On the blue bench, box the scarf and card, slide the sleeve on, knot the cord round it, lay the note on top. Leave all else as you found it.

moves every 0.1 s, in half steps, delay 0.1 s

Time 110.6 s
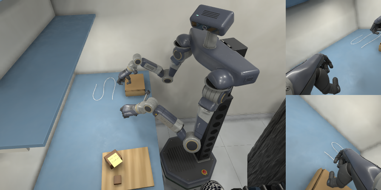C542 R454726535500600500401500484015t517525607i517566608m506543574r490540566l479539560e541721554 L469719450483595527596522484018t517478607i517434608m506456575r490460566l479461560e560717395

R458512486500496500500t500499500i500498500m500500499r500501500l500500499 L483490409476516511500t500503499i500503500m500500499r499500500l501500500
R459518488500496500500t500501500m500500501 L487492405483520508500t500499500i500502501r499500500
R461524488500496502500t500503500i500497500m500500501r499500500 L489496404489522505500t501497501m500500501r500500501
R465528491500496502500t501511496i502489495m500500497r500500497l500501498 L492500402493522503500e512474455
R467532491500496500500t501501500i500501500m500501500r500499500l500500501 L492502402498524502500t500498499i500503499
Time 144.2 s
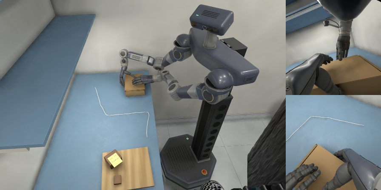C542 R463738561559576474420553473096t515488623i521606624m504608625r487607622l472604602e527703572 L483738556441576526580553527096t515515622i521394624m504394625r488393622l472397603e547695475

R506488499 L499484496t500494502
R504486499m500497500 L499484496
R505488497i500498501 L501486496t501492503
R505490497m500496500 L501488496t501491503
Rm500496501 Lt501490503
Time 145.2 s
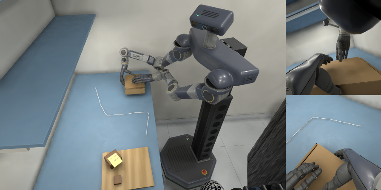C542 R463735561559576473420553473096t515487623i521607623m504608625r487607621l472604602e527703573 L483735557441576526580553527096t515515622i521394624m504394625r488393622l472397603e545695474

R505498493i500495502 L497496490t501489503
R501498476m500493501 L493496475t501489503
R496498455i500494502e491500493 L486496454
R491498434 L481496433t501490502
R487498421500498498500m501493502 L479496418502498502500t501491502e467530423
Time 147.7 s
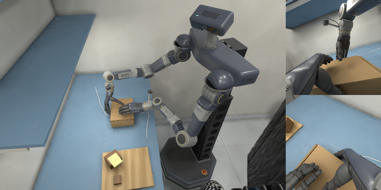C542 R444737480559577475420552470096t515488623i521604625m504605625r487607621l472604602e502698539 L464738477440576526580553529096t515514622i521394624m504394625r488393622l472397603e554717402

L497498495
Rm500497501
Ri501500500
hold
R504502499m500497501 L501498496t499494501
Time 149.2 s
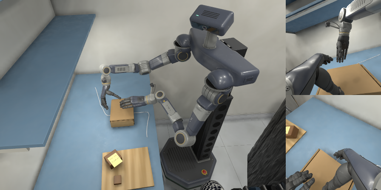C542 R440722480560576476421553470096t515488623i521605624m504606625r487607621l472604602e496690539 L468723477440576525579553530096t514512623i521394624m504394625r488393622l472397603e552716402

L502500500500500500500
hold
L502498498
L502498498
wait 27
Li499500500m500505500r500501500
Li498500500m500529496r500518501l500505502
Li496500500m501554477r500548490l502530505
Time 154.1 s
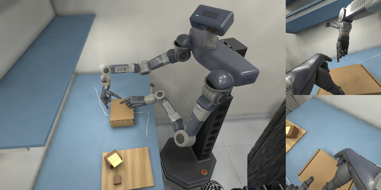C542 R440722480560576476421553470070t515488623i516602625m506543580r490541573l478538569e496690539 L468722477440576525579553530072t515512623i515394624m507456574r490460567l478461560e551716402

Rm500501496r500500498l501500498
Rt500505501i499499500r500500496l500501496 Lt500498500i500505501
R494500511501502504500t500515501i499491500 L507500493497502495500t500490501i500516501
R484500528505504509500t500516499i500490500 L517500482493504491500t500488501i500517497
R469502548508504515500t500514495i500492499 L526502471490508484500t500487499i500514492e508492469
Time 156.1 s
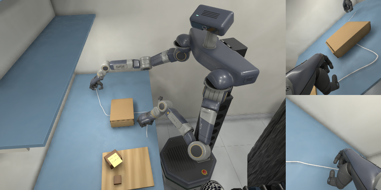C542 R398741539506600497400506498011t517529606i518564607m506544574r490540566l479539559e499688552 L496742446496600502600504491009t517471606i518437607m506457574r490460566l479461559e564704375

R487518520t501506499i501493498m500500498r500501498l500500498 L512516490m500500501r500500501l500500501e505496493
R497504506t500501500i500501500m500500501r500499500l500500501
Rr500500501l500500501
Rt500497501i499505502
hold
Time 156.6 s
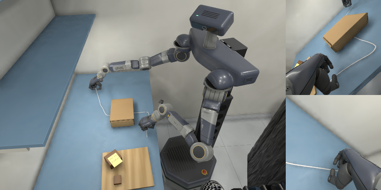C542 R394746544500600500400500499008t517530606i518562607m506543574r490540566l479539559e498688550 L498746443500600500599500490010t517471606i517435608m506457574r490460566l478461560e566703373

hold
R502524498 L498526500
R502550498 L492550499
R502548498 L494548499
R502532498 L500534500
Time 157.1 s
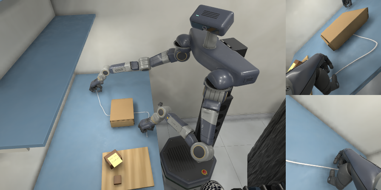C542 R394753544500600500400500500010t518529606i518564608m506544574r490541567l479539560e497688548 L497753443500600500599500490010t517471606i517435608m506457574r490460566l478461560e567704374

R504514499 L502518500
hold
hold
Li500500501
Rt500504500i500497501 Lt500496500i500503501
Rt500505500i501496500 Li500504501
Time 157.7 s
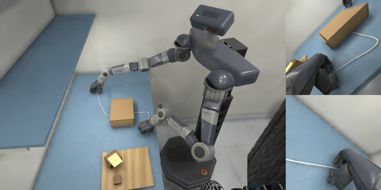C542 R393756544500600500400500500010t518529606i518564607m506544574r490541567l479539560e496687545 L497756443499600500599501490010t517471606i518436607m506457574r490460566l478461560e568705375

Lt500496500
Ri501496500 Lt500497500i500504500
Rt500502500i500496501 Li500504500
Ri500496501 Li500504500
Rt500502501i500496501 Lt500498500i500504501
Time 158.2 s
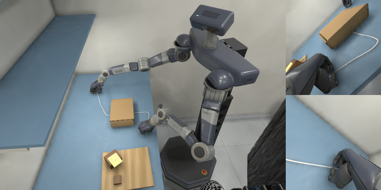C542 R393756544499600500400499500001t518535606i519558607m506544574r490541567l479539560e496687545 L497756443499600500599501490001t517465606i518441607m506457574r490460566l478461560e568706375

Rt500502500i500496500 Li500504501
Rt500503500i500496500 Lt500497500i500504501
Rt500503500i501496500 Li500504501
Rt500503500i501496500 Lt500497501i500504501
Rt500504500i501496500 Li500504500
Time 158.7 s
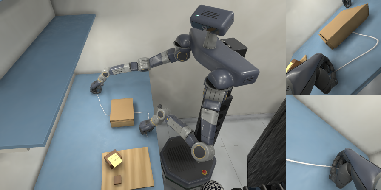C542 R393756544499600500400499500000t518538606i519553607m506543574r490541567l479539560e496687545 L496756443499600500599501490000t517462606i519446607m506457574r490460566l478461560e568706375

Rt500504500i500496500 Lt500497500i500504500
Rt500504500i500496499 Lt500496500i500504500
Rt500503498i500497498r500500499l500500499 L504504499t500496500
Rt501508495i501493495m500500497r500500497l500500498 Lt500500499i500501500
Rt501512492i502489492l501500497 Lt501495497i501505497m500500499r500500498l500500499
R506504501t502513492i503488493m500500497r500500497 Lt502490494i502509494m500500497r500500497l501500497
R506502501m500500497r500500497l501500497 Lt502487493i502512493
R506498501m500500497r500500497 L504498499t502487492m500500497r500500497l501499497
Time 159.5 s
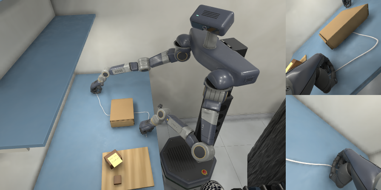C542 R393755544500600500400500499000t518539607i519551607m506544571r490540564l479539557e496687545 L497755443499600500599501490000t517460607i519448608m506457573r490460565l478461559e568706375

R506490501m500500497r500500497l500500498 L504490501m500500497r500500497l501500497
R506476501m500500497r500500497l500500498 L502478500m500500497l501500498
R504466501m500500497l500500498 L502470500m500500497r500500497l500500498
R504476499m500500497r500501497l500501498 L504478501m500500497l500500498
Rm500500497l500501498 Lm500500497r500499497l500500498
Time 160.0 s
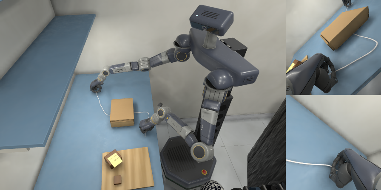C542 R394752544500600500400500499000t518539607i519551608m506544567r490540559l479539554e497688548 L497752443500600500599500490000t518460607i520449608m506457568r490460561l479461555e567705374

Lm500500497r500499497l500499498
Rm500501498r499501499l500501499 L500500498
Rr499501499l500501499 Lm500499498r500499498l500499499
R505492495m500501499 L503494496l500499499
R509480479500500502500r500501499l500501499 L501478490499494506500r499499499e501494494
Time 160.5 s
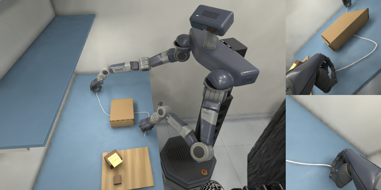C542 R394751544500600500400500500000t518539607i519551608m507545563r490542557l478541552e497688548 L497751443500600500599500490000t518460607i520449608m506456564r490459557l479459552e567705374

R518466460501500504500e521518523 L499458480500486512500m500499499r499499499l500499499
R527448439501500508500r500501499 L496436469500478516500r499498499
R531436426499500508500 L491422466499476518500
R530432419499500508500 L477418475499484518500
R528434419501500508500 L468424483500490516500e472488498
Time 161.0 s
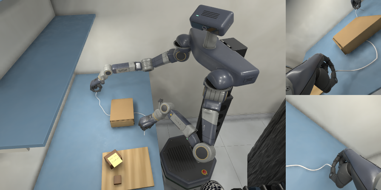C542 R398740531495600500400495500000t518539607i519551608m507545563r490543556l478542551e503694553 L495737437489599499599511504000t518460607i520449608m506455563r490457556l478458551e569704373

R528436419501500508500 L469440492500496512500
R530434419499498508500 L478460497
R536436420499496506500 L490482499499500504500
R542440419499492506500 L500496500
R548444420499488506500e493496491
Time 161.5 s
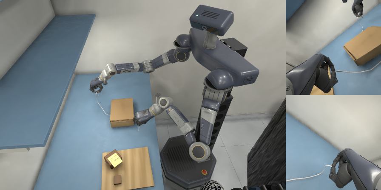C542 R406722509487599500401487499000t518539607i519551608m507545563r490543556l478542551e503695551 L487723435480598498598521508000t518460607i520449608m506455563r489457556l478458551e563702373

R552448420499484506500e493494493
R553450423499482506500e494496487
R559454426499482506500e494498485
R568456433499486506500e494498487
R579456444499492506500 L502498500
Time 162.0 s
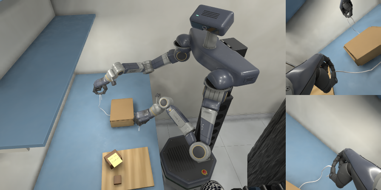C542 R420708487481598497403480485000t518539607i519551608m507545563r490543556l478542551e502695548 L487723435479598498597521508000t518460607i520449608m506455563r489457556l478458551e564702373

R590460464499502506500
R600472482499510504500
R606488495499514504500
R606502507499516504500e523528497
R603518515500516500500e528530502
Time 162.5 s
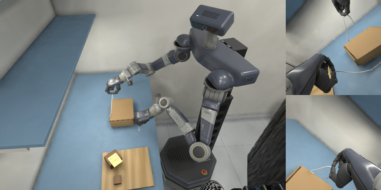C542 R445699478475597497404474488000t518539607i519551608m507545563r490543556l478542551e504699545 L487723435479598498597521508000t518460607i520449608m506455563r489457556l478458551e564702373

R600532520500516498500e534536501
R598540524500518498500e542542500
R591546525500516498500e550544503
R581556524502514498500e561544511
R573568525502514498500e572544518
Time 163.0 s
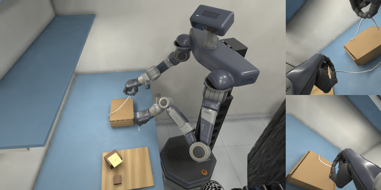C542 R472707483474596500404474502000t518539607i519551608m507545563r490543556l478542551e515710546 L487723435479598498597521508000t518460607i520449608m506455563r489457556l478458551e564702373

R565574525502512500500e581538528
R557570522500508500500e572526534
R552550516500504498500
R547530509500502498500
R536514505
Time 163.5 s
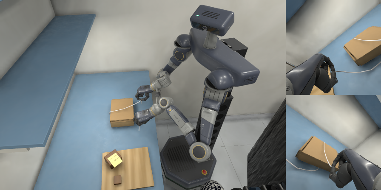C542 R489725489474596503404473511000t518539607i519551608m507545563r490543556l478542551e534718554 L488723435479598498597521508000t518460607i520449608m506455563r489457556l478458551e564702373

R522506503
R512502502
hold
hold
hold
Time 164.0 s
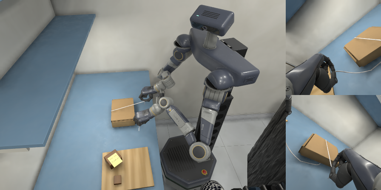C542 R494727489474597503404474512000t518539607i519551608m507545563r490543556l478542551e535718555 L487723435479598498597521508000t518460607i520449608m506455563r489457556l478458551e563702373

hold
hold
R502500502 L502500502
hold
hold
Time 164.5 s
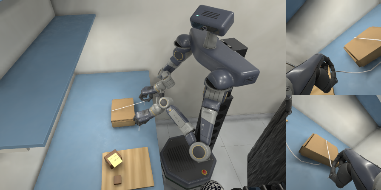C542 R494727489474597503404474512000t518539607i519551608m507545563r490543556l478542551e535718556 L487723435479598498597521508000t518460607i520449608m506455563r489457556l478458551e563702373

hold
hold
hold
hold
hold
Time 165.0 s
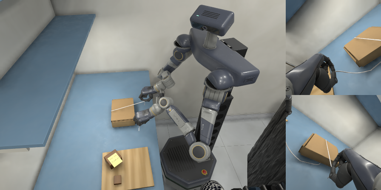C542 R494727489474597503404474512000t518539607i519551608m507545563r490543556l478542551e535718556 L487723435479598498597521508000t518460607i520449608m506455563r489457556l478458551e563702373

hold
L492488517
L479476537500502498500
L466466558499504496500e410480536
L455458572499504496500e394466548
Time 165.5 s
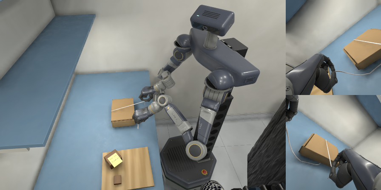C542 R494727489474597503404474512000t518539607i519551608m507545563r490543556l478542551e535718556 L485721439480598499598520508000t518460607i520449608m506455563r489457556l478458551e557702376

L452454580501504496500e397462556
L452452580501504496500e406458561
L452456580501506494500e418456565
R504498501 L448466582501506494500e428454569
L444482581501508492500
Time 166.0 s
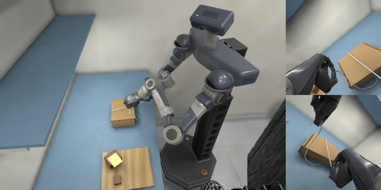C542 R494727489474597503404474512000t518539607i519551608m507545563r490543556l478542551e535718556 L472709460485599499599515503000t518460607i520449608m506455563r489457556l478458551e530691392

L440498578501510490500
L437514576499512490500
L437524574500512488500
L446536567501510490500
L458548557501506494500e488490559
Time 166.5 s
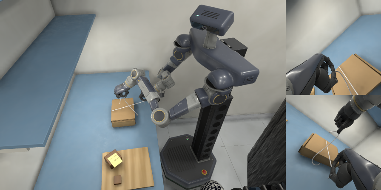C542 R494727490474597503404474512000t518539607i519551608m507545563r490543556l478542551e535718556 L455710482497600500600503494000t518460607i520449608m506455563r489457556l478458551e517682413

L472556542e496500546
L483564532e503514537
L490568525500498502500e508520531
L493566521500496502500e508518531
L496560514502494500500e509518523
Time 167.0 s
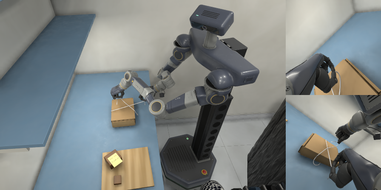C542 R494727490474597503404474512000t518539607i519551608m507545563r490543556l478542551e535718556 L447726494500600499600500492000t518460607i520449608m506455563r489457556l478458551e516682426

L500552502502494500500e508518511
L504538486500496502500
L508526475500496502500
L507512467
L509504463
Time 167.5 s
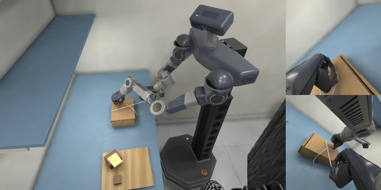C542 R494727490474597503404474512000t518539607i519551608m507545563r490543556l478542551e535718556 L447739494500600500600500497000t518460607i520449608m506455563r489457556l478458551e519687428

L510500461
R502502498 L510500461
R504524499 L506500469
R508546501500498500500 L505500478
R508554503500496500500 L506500489
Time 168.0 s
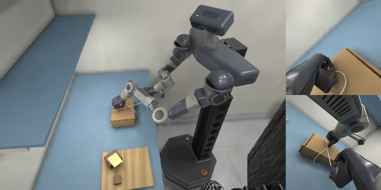C542 R494729489474597503404474512000t518539607i519551608m507545563r490543556l478542551e535718557 L448740484500600500600500497000t518460607i520449608m506455563r489457556l478458551e521691419

R508550501
R506530501
hold
R502500498
hold
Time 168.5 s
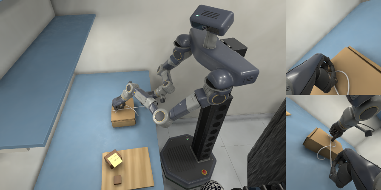C542 R495740490474597502404474510000t518539607i519551608m507545563r490543556l478542551e534714563 L449740483500600500600500497000t518460607i520449608m506455563r489457556l478458551e522691417

hold
hold
R502498498
R503496496
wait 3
Lt501489493i501509494m500500501r500500501l500500501
Lt500497496i499501497m500501505r501502503l500500503
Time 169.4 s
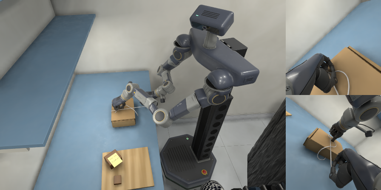C542 R495739489474597502404474510000t518539607i519551608m507545563r490543556l478542551e534715562 L449740483500600500600500497000t518460607i520449608m506455563r489457556l478458551e521691417

Lt500506498i498491499m500499507r501503508l500501505
Lt500510501i498488500m500501509r500502505l501502504
Lt500511502i498488501l501501503
Lt500506501i499494501r500500502l500500502
Lt500501499i500499500m500500502r500500502l500500502
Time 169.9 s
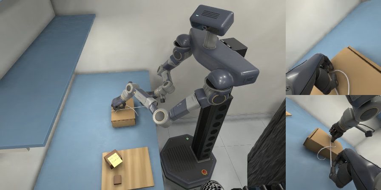C542 R495739489474597502404474510000t518539607i519551608m507545563r490543556l478542551e534715562 L449740483500600500600500497007t517469607i518437608m506456572r490459562l478460556e521691417

Lr500500502
L502482498m500500501r500500502l500500501
L503456496r500500502l500500501e489478494
L505448480500496500500
L506462454500490500500
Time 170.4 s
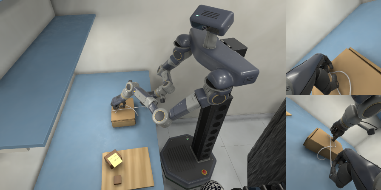C542 R495739489474597502404474510000t518539607i519551608m507545563r490543556l478542551e534715562 L449735483500600500600500497009t517470606i518436608m506456574r490460565l478460558e520689417

L510478433500484500500l501501501
L511488425500482500500
L508494441500486500500
L506496473
hold
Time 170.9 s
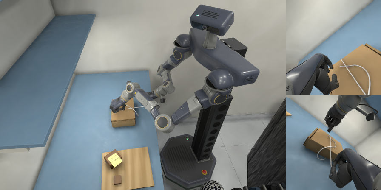C542 R495739489474597502404474510000t518539607i519551608m507545563r490543556l478542551e534714562 L450729467499600500599500510008t517469606i518436608m506456574r490460566l479461559e524691407

L502500500
hold
L495508507500506500500
L481522523500518500500
R502500500 L471532532500526500500e489492519
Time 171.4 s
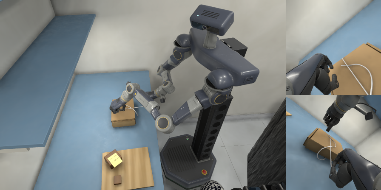C542 R495739489474597502404474510000t518539607i519551608m507545563r490543556l478542551e534714562 L450730467500600500600500509008t517470606i518436608m506456574r490460566l479461559e524691407

L471534532500528500500
L481532523500520500500
L492530511
L502522502502502502500
hold
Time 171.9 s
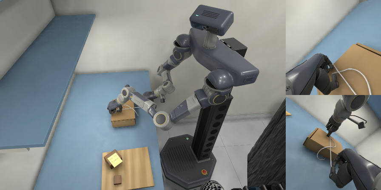C542 R495740490474597502404474510000t518539607i519551608m507545563r490543556l478542551e534715562 L443740474501600499599499490008t517470606i518436608m506456574r490460566l479461559e522690412

hold
hold
hold
Li500500501
Lt500495500i500504501
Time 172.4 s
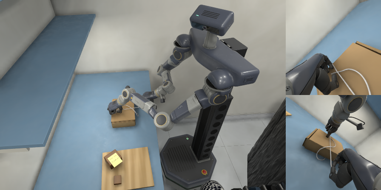C542 R495740490474597502404474510000t518539607i519551608m507545563r490543556l478542551e534715562 L443740474499600500599501490008t517469606i518437607m506456574r490460566l479461559e522691411

hold
Li500504500
Li500505500
hold
Lt500499500i500504500
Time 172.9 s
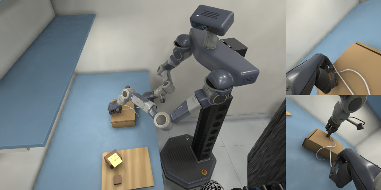C542 R495740490474597502404474510000t518539607i519551608m507545563r490543556l478542551e534715562 L443740474499600500599501490001t517464606i518441607m506456574r490460566l479461559e522691411

Lt500498500i500504500
Li500504500
Lt500497500i500504500
Li500504500
Lt500497500i500504500
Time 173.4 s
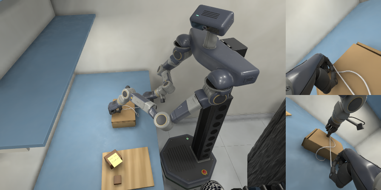C542 R495740490474597502404474510000t518539607i519551608m507545563r490543556l478542551e534715562 L443740474499600500599501490000t517462606i519446607m506456574r490460566l479461559e522691411

Lt500497500i500504500
Lt500496500i501504500
Li501504499
Lt500499499i500501499
Lt501494496i501506496m500500499r500500499l500500499
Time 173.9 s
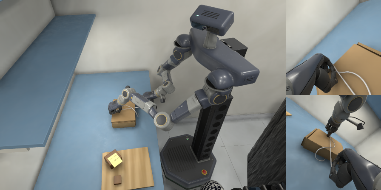C542 R495739489474597502404474510000t518539607i519551608m507545563r490543556l478542551e534715562 L443740474499600500599501490000t518460607i520448608m506456574r490460566l479461559e522691411

Lt501489494i502510494m500500497r500500497l500500497
Lt501487492i502512492
Lm500500497r500500497
L504500501m500500497r500500497l501499498
L504494501t501487492m500500497l501499498
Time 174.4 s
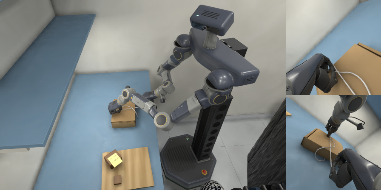C542 R495740489474597502404474510000t518539607i519551608m507545563r490543556l478542551e534715562 L443740474499600500599501490000t518460607i520448608m506456571r490460563l479461556e522691411

L504488501m500500497r500500497l501499498
L502486500m500500497r500500497l500500498
Lm500500497l500500498
L502496498m500500497r500499497l500500498
Lm500500497l500499498
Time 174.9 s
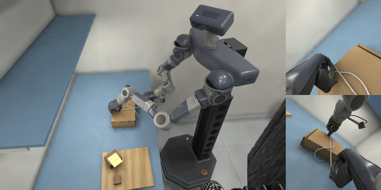C542 R495740490474597502404474510000t518539607i519551608m507545563r490543556l478542551e534715562 L444738474500600500599500490000t518460607i520448608m506456566r490460559l479460553e522691411

Lm500499498
Lm500499498r499499499
hold
Lr500499499
L502498498r500498499
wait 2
R500496502 L498494488500498500500
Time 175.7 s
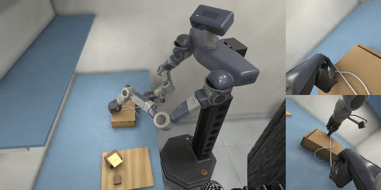C542 R495740490474597502404474510000t518539607i519551608m507545563r490543556l478542551e534715562 L443738474500600500599500490000t518460607i520448608m506455562r490457556l478459551e522690411

R497494508500498500500 L492490473500494500500
R492494511 L486486456500490500500
R490492515502498500500 L479486449500488502500
R488490514 L466488457501494506500e496486485
R488490514500498502500 L456490471502504512500
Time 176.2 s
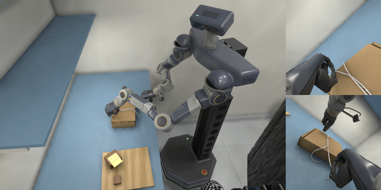C542 R493738492475597503404474508000t518539607i519551608m507545563r490543556l478542551e534713565 L439736465499600500600501497000t518460607i520448608m506455562r490457556l478459551e522690408

R488490516500496502500 L454496494502514516500
R490492517 L458502514501520518500
R496494514 L456506524501524520500
R505498511 L456506522501522518500
R509502507 L460504512502514512500
